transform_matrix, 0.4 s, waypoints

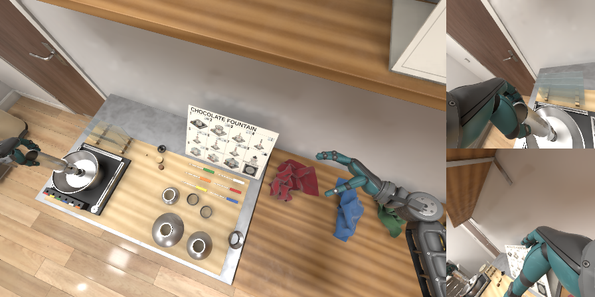R 357 -309 424, -1 94 -34, 100 1 1, 96, tips 15 -12 123, 21 106 124, 4 106 125, -13 107 122. L 446 682 338, 0 0 -100, -91 -42 0, 40, tips 15 -17 124, 23 -71 125, 7 -73 125, -11 -44 55. Base. Head 0 68. Camera 217 0 984, 37 0 -93, 0 -100 0
right matrix: -0.016 1.000 -0.008 0.357 0.342 0.014 0.940 -0.309 0.940 0.013 -0.342 0.424; gripper: 0.096; thumb: 0.015 -0.012 0.123; index: 0.021 0.106 0.124; middle: 0.004 0.106 0.125; ring: -0.013 0.107 0.122
left matrix: 0.419 -0.908 0.000 0.446 -0.908 -0.419 -0.001 0.682 0.001 0.001 -1.000 0.338; gripper: 0.040; thumb: 0.015 -0.017 0.124; index: 0.023 -0.071 0.125; middle: 0.007 -0.073 0.125; ring: -0.011 -0.044 0.055
base: 0.000 0.000 0.000
head: -0.002 1.190

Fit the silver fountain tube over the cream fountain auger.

right matrix: -0.017 1.000 -0.008 0.357 0.342 0.013 0.940 -0.309 0.940 0.013 -0.342 0.425
left matrix: 0.419 -0.908 0.000 0.447 -0.908 -0.419 -0.001 0.682 0.001 0.000 -1.000 0.323; gripper: 0.025; thumb: 0.017 -0.049 0.115; index: 0.021 -0.054 0.121; middle: 0.007 -0.057 0.119; ring: -0.010 -0.043 0.056
head: -0.005 1.190
